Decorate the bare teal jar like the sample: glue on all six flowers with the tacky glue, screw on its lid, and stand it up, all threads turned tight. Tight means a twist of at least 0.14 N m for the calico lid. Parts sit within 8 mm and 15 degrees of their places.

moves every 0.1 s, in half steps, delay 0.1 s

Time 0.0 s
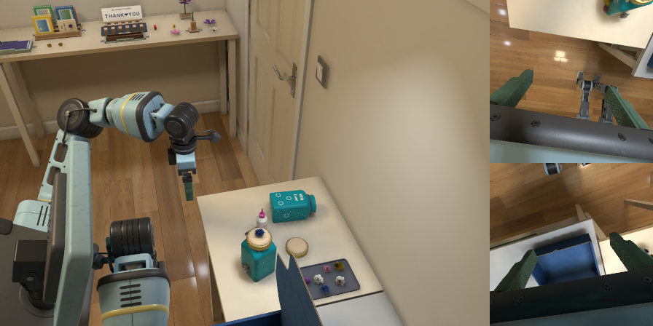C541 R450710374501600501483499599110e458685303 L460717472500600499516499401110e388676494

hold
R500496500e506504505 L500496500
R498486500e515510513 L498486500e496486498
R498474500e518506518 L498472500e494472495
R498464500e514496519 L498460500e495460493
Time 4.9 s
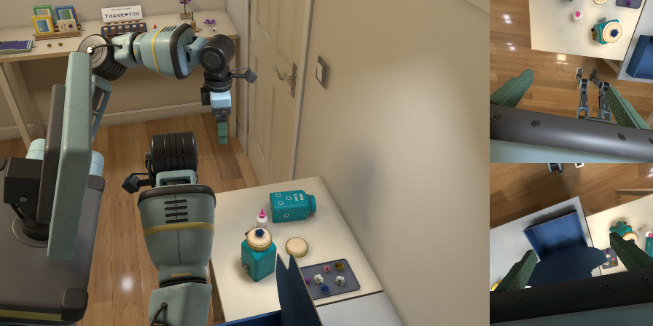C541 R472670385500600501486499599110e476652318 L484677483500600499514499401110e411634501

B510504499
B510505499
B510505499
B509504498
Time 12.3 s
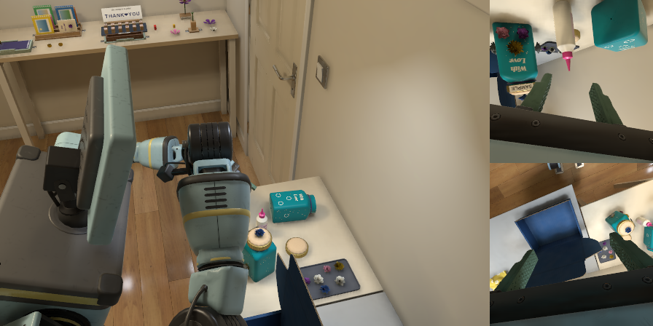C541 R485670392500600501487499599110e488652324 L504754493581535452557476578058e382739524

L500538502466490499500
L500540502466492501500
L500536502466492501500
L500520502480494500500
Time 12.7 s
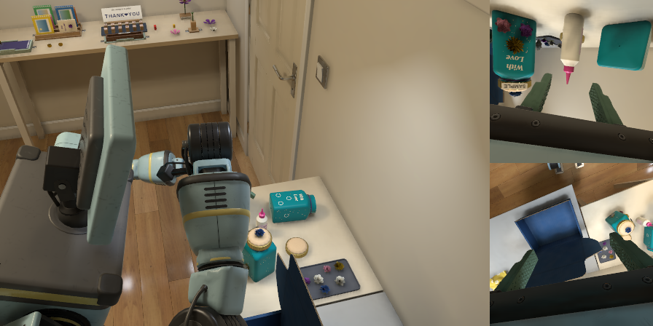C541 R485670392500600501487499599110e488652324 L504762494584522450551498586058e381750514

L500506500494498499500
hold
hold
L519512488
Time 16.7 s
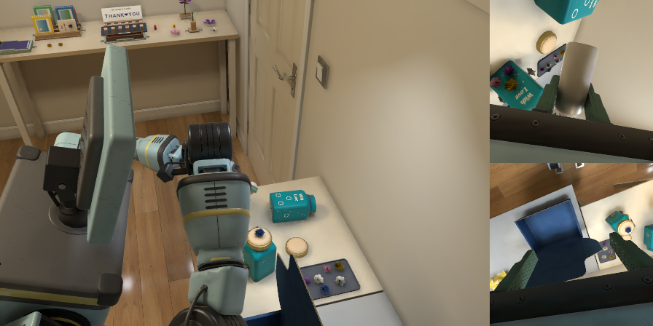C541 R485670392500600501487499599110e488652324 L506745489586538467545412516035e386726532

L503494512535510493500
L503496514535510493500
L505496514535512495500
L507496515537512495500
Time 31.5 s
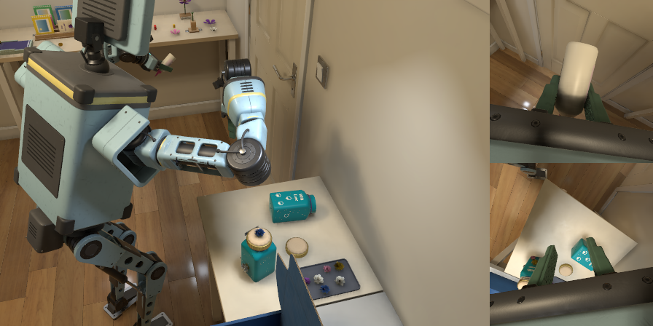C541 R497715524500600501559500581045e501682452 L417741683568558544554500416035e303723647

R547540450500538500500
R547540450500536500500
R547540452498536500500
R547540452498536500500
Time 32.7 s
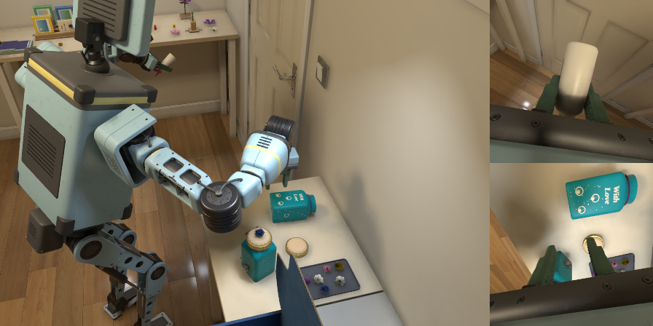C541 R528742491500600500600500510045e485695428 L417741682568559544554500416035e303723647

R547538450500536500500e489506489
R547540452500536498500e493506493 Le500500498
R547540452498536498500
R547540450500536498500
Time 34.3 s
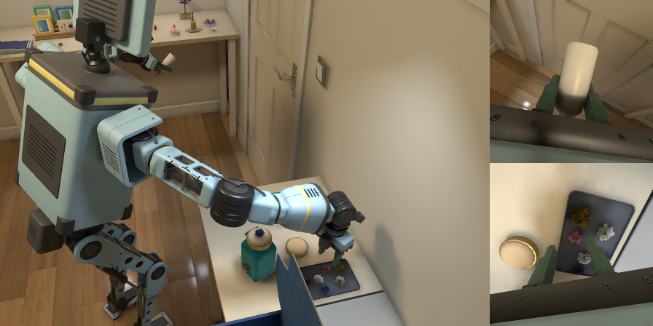C541 R564773453500600500564500424045e492696436 L417741682568558544554500416035e303723647

hold
R499532492500500500493
R499562486
R499558488
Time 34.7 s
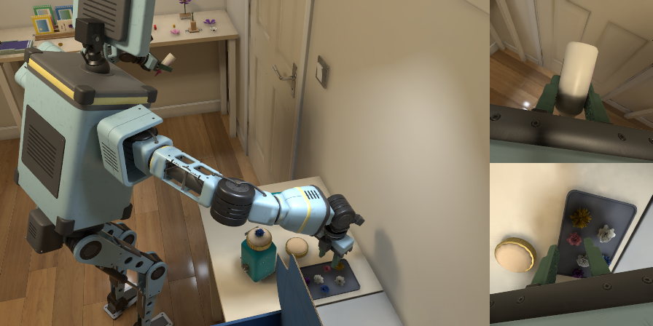C541 R564780451500600500564500424038e493697438 L417741682568558544554500416035e303723647

R500534496
R500514500
R500504500
hold
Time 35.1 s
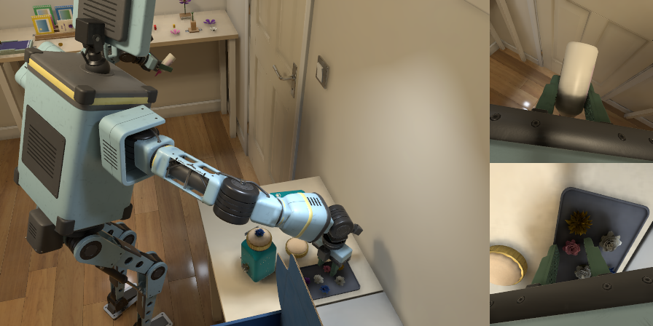C541 R564784451500600500565500424038e495699439 L417741682568558544554500416035e303723647

hold
R500500500500500500483
hold
hold
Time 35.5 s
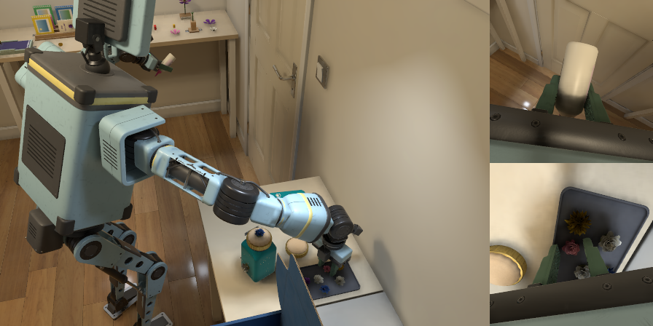C541 R564784451500600500565500424024e495699439 L417741682568558544554500416035e303723647

hold
R500494502
R498470502500500500497
R495442506500500500497
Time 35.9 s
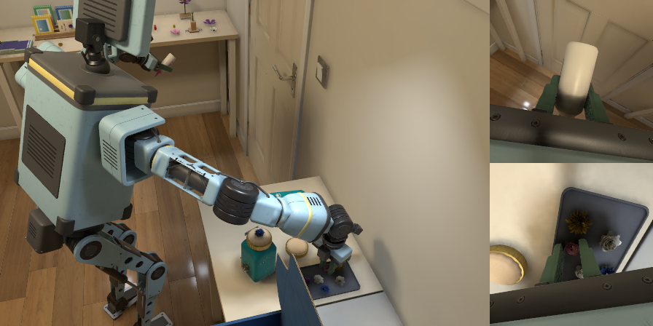C541 R564782451500600500565500424024e494698438 L417741682568558544554500416035e303723647

R489422515500496500500
R482412524500494500500
R475412534500492500500
R470418543500492502500
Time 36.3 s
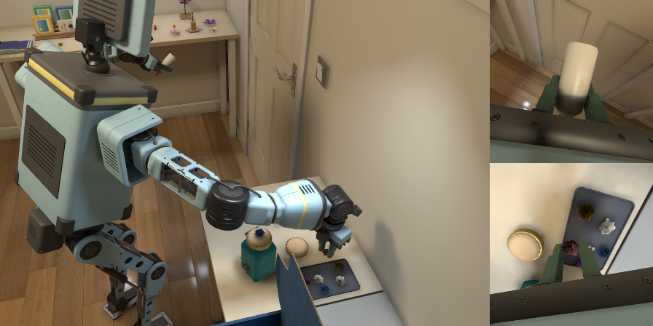C541 R560763456501600500568500426024e488695431 L417741682568558544554500416035e303723647

R463428553500492502500
R456438562500490500500
R450452570500490500500
R447466574500490502500
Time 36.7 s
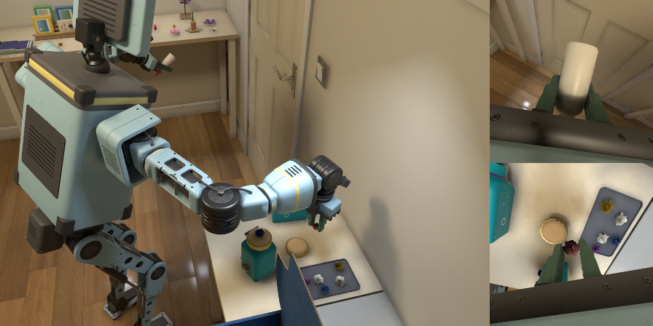C541 R551749469501600500573499431024e485694428 L417741682568558544554500416035e303723647

R445484577500490502500
R442500581502488502500
R441514579502488502500
R443526577500490502500
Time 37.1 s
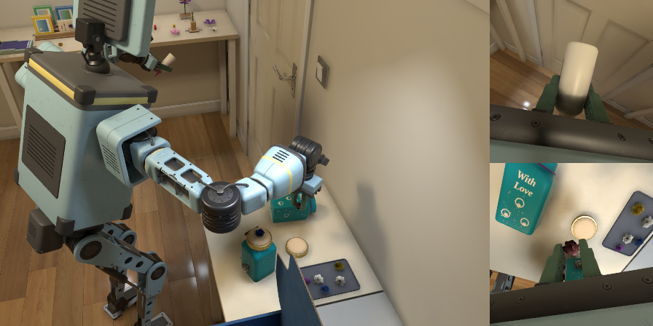C541 R537749489500600500579500438024e486694429 L417741682568558544554500416035e303723647

R447538576500490500500
R452544566502492500500
R470530539502494500500
hold
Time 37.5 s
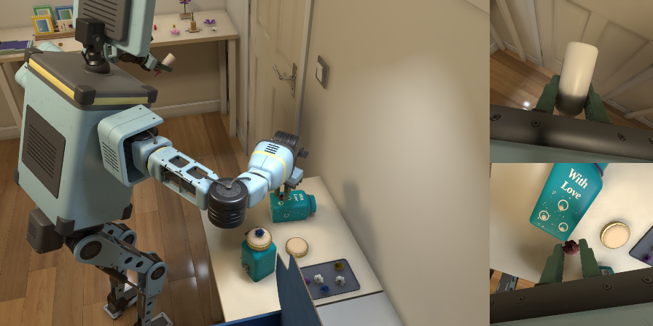C541 R529756500500600500582500443024e490694433 L417741683568558544554500416035e303723647

hold
hold
R500500500
hold
R502510504
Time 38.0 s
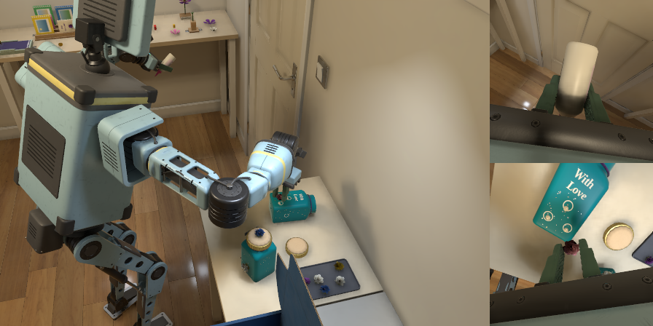C541 R529756500500600500582500443024e490694433 L417741682568558544554500416035e303723647

R505528514
R508538519
R509536515
R503528508
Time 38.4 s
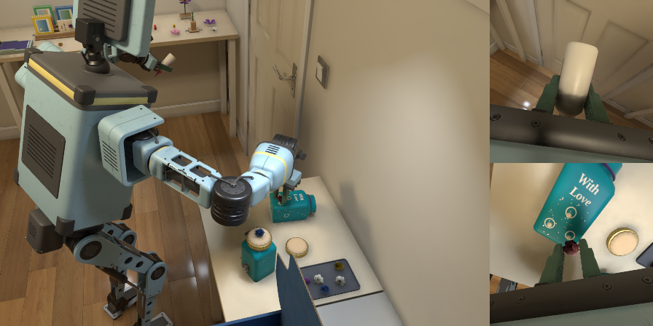C541 R530762503500600500582500443024e493695437 L417741683568558544554500416035e303723647

R500518504
R500510500
hold
hold
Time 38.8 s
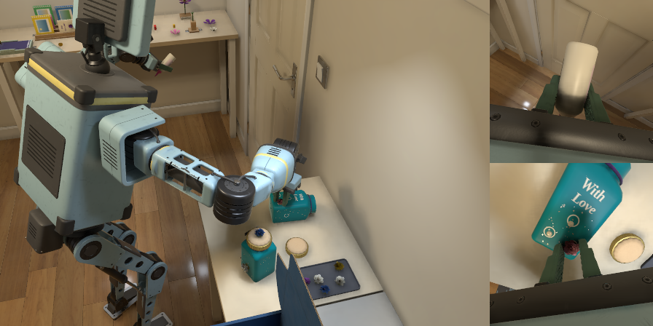C541 R530765504500600500582500443024e493696437 L416741683568558544554500416035e303723647

R500504500500500500510
hold
hold
hold
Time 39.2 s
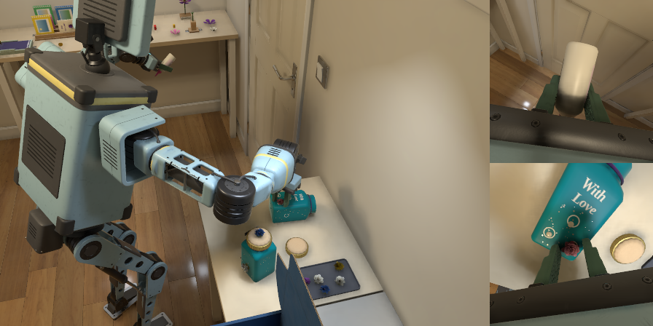C541 R530766504500600500582500443034e493696438 L417741682568558544554500416035e303723647

R500494498
R502472496500502502500
R505448490500506504500
R509442471497518508500
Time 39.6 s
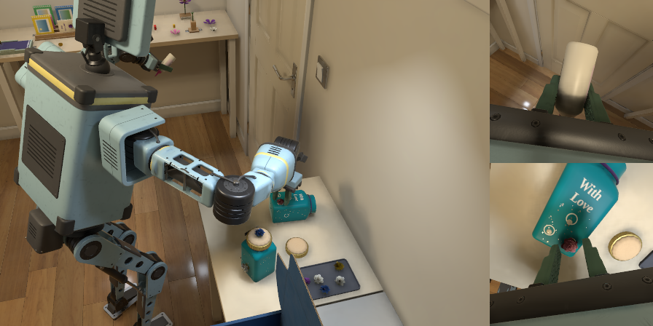C541 R530760503499600500581501441034e493695437 L417741682568558544554500416035e303723647

R513448449495528512500
R518460429495532514500
R521472418495532514500
R524484410495532514500
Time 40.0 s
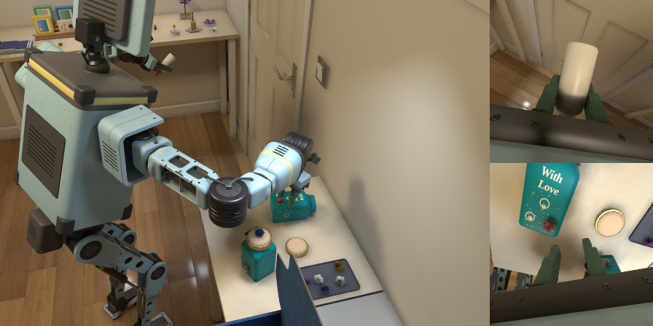C541 R534751488489599498565506424034e489694432 L417741682568558544554500416035e303723647

R525498406493532513500
R527510404491530513500
R527522404491528513500
R526534410491526511500
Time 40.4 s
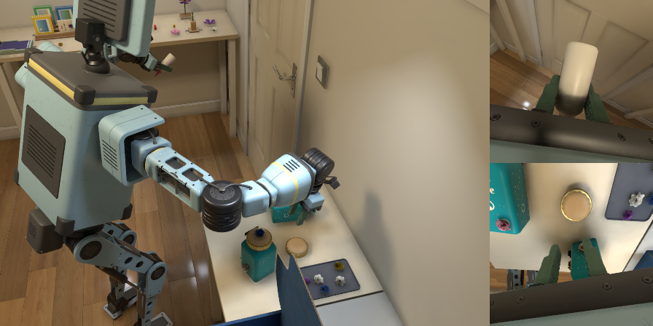C541 R540752467478598497545507411034e486693429 L417741682568558544554500416035e303723647

R524544412489526509500
R522552416489524509500
R521560420491524509500
R521568428491522507500
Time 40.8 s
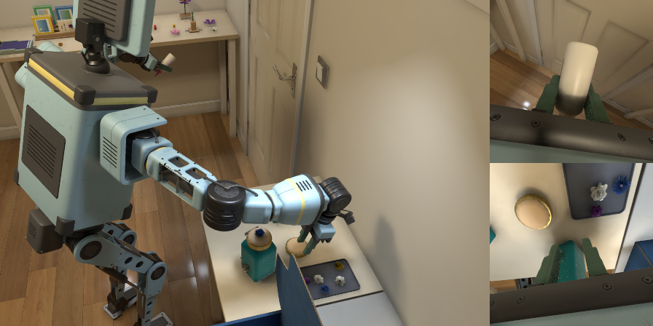C541 R545764449469595496526504404034e489695432 L417741682568558544554500416035e303723647

R518566437490518505500
R509540463494512503500
R503512488
R500500498
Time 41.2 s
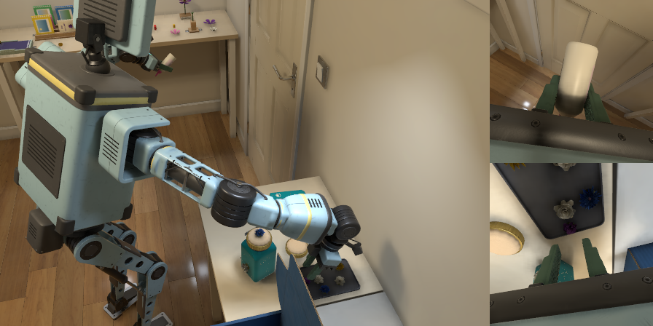C541 R547773440466594495517501401034e493698437 L417741682568558544554500416035e303723647

hold
R500506500498500500504
R500532500
R500558500
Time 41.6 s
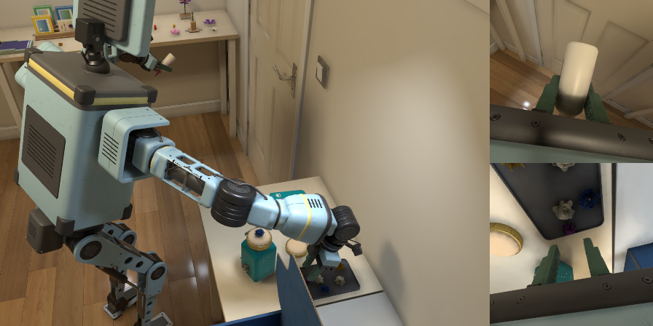C541 R547776440466594494517500401038e494699438 L417741682568558544554500416035e303723647

R500554500
R500534500
R500516498
hold
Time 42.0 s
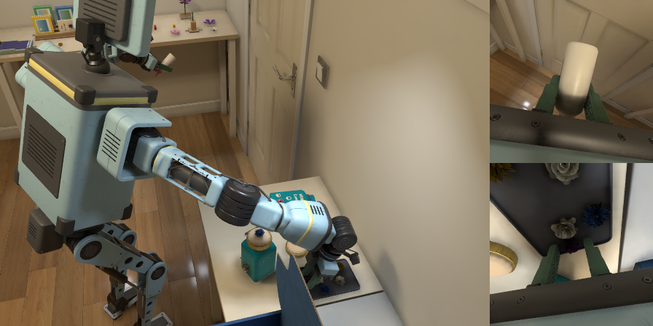C541 R547784440466594494517500401038e496702441 L417741682568558544554500416035e303723647

R500500500
hold
R500500500500500500483
hold
hold
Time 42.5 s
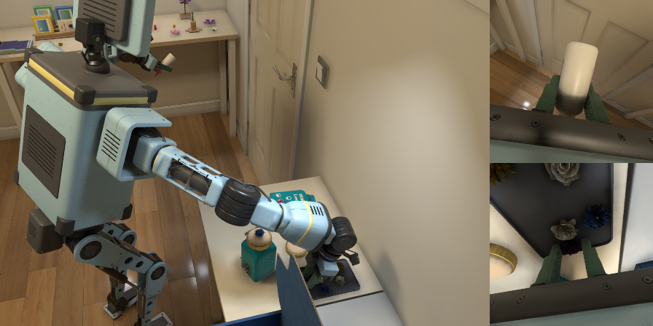C541 R547784440466594494517500401024e496702441 L417741682568558544554500416035e303723647

hold
R500494500
R503470506500502500496
R507444517500506498500
R513430539500514498500
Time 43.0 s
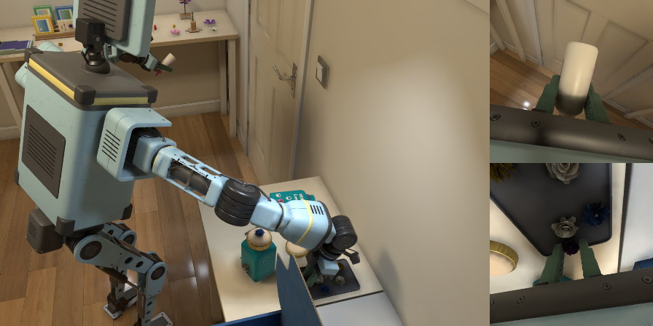C541 R548780441466594494516500401024e494700439 L417741682568558544554500416035e303723647

R519428562500522498500
R519430576500526498500
R515434582500528496500
R508440587498530496500
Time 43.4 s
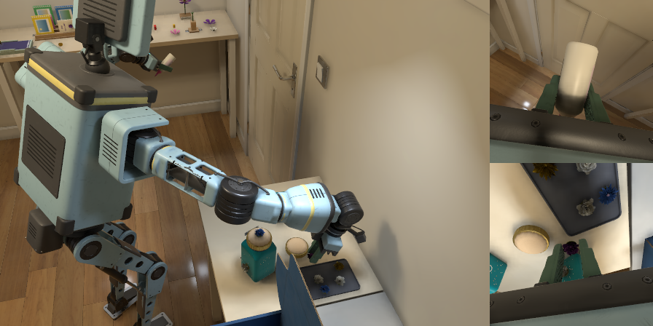C541 R551764455468595500499500400024e495697440 L417741683568558544554500416035e303723647

R502448591500532498500
R495456596500534498500
R487464597500534500500
R479474599502534500500
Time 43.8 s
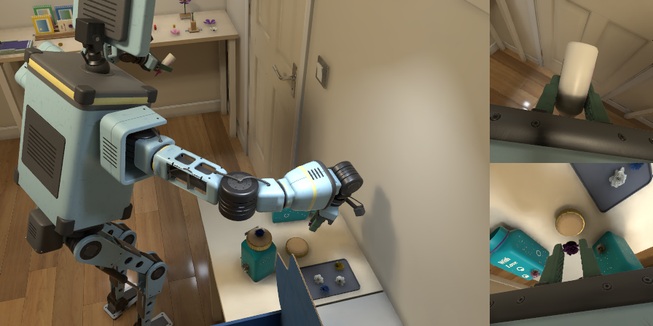C541 R551753475471595507475499403024e496696442 L417741682568558544554500416035e303723647

R473484598502536500500
R466492591502538500500
R458500587502538502500
R451510576502536502500
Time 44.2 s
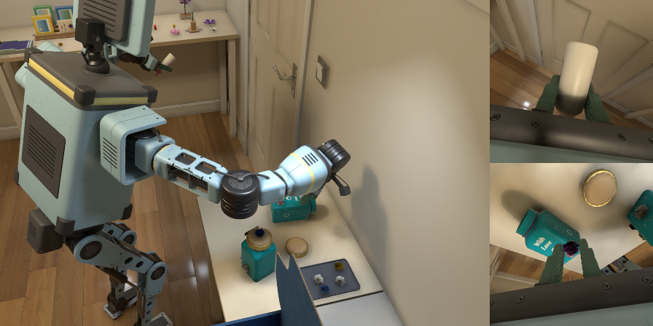C541 R543750498474595517446500416024e497696442 L417741682568558544554500416035e303723647

R446518569502536502500
R438524559504538504500
R439526549504534504500
R461516527502522502500
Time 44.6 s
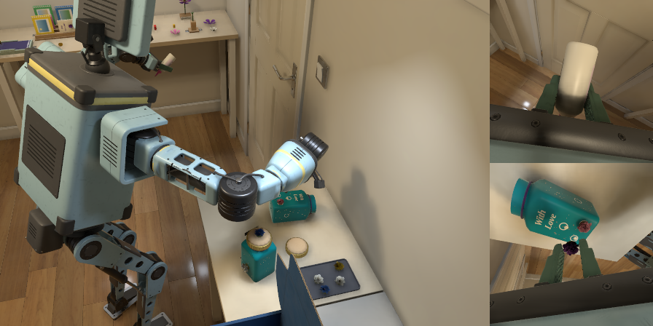C541 R532754510477594524428500431024e494696439 L417741683568558544554500416035e303723647

R487506509
hold
hold
R500500498
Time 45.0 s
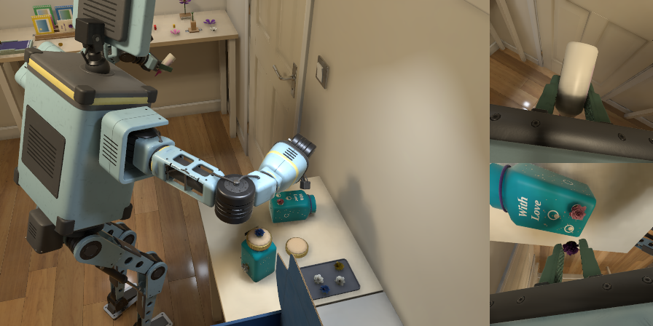C541 R529755513478594526423500436024e494696438 L417741682568558544554500416035e303723647

hold
R500500498
hold
R500500498
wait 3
R500522502
R500542504
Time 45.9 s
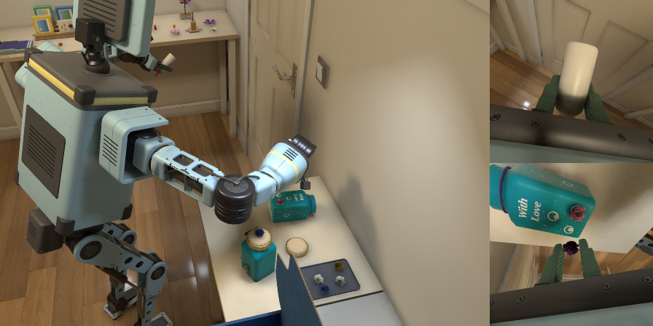C541 R529757513478594526424500435024e494696438 L417741682568558544554500416035e303723647

R500542504
R500530504
R500522502
R500516500
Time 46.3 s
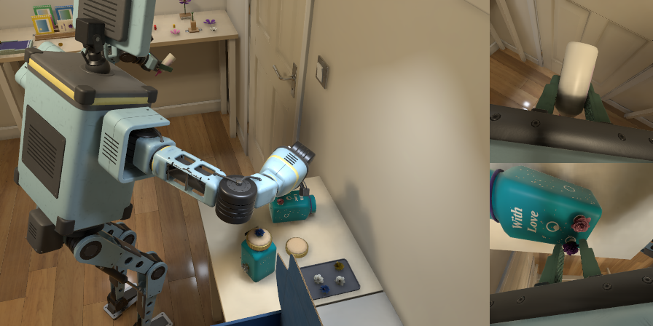C541 R529765513478594526424500435024e495698439 L417741682568558544554500416035e303723647

hold
hold
R500504500500500500510
hold
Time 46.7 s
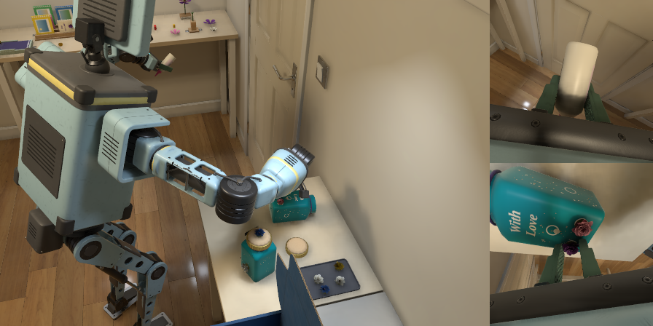C541 R529765513478594526424500435032e495698440 L417741682568558544554500416035e303723647

R500502500
hold
R500498498
R502472496498500500500
R511446489496500498500
